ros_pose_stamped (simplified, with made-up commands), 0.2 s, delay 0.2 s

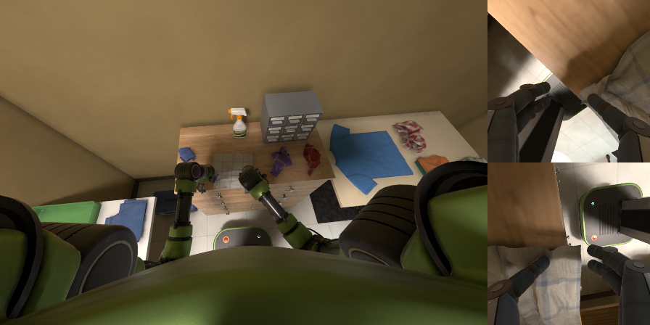R 385 -51 180, -6 1 -100, -100 4 7, 51, tips 0 -35 145, 12 33 146, -12 33 146. L 389 157 214, -9 10 -99, 63 -76 -14, 50, tips 0 34 145, 12 -33 147, -12 -33 147. Base. Camera 95 -5 1015, 45 -4 -89, -8 -100 0
right_pose: {position: {x: 0.3853, y: -0.0515, z: 0.1797}, orientation: {x: 0.691, y: -0.722, z: -0.025, w: 0.021}}
right_gripper: {position: 0.0508}
right_thumb: {thumb_x: 0.0000, thumb_y: -0.0349, thumb_z: 0.1452}
right_index: {index_x: 0.0115, index_y: 0.0330, index_z: 0.1463}
right_middle: {middle_x: -0.0115, middle_y: 0.0331, middle_z: 0.1464}
left_pose: {position: {x: 0.3889, y: 0.1572, z: 0.2143}, orientation: {x: -0.938, y: -0.340, z: 0.025, w: 0.065}}
left_gripper: {position: 0.0503}
left_thumb: {thumb_x: 0.0000, thumb_y: 0.0342, thumb_z: 0.1454}
left_index: {index_x: 0.0115, index_y: -0.0331, index_z: 0.1469}
left_middle: {middle_x: -0.0115, middle_y: -0.0331, middle_z: 0.1466}
base: {forward: 0.0000, left: 0.0000, turn_left: 0.000}

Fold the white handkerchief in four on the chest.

right_pose: {position: {x: 0.3786, y: -0.0516, z: 0.1794}, orientation: {x: 0.691, y: -0.722, z: -0.031, w: 0.027}}
right_gripper: {position: 0.0490}
right_thumb: {thumb_x: 0.0000, thumb_y: -0.0329, thumb_z: 0.1462}
right_index: {index_x: 0.0115, index_y: 0.0331, index_z: 0.1462}
right_middle: {middle_x: -0.0115, middle_y: 0.0325, middle_z: 0.1466}
left_pose: {position: {x: 0.3872, y: 0.1429, z: 0.1922}, orientation: {x: -0.916, y: -0.391, z: 0.034, w: 0.080}}
left_gripper: {position: 0.0501}
left_thumb: {thumb_x: 0.0000, thumb_y: 0.0344, thumb_z: 0.1454}
left_index: {index_x: 0.0115, index_y: -0.0332, index_z: 0.1468}
left_middle: {middle_x: -0.0115, middle_y: -0.0332, middle_z: 0.1465}
base: {forward: 0.0000, left: -0.0002, turn_left: 0.000}
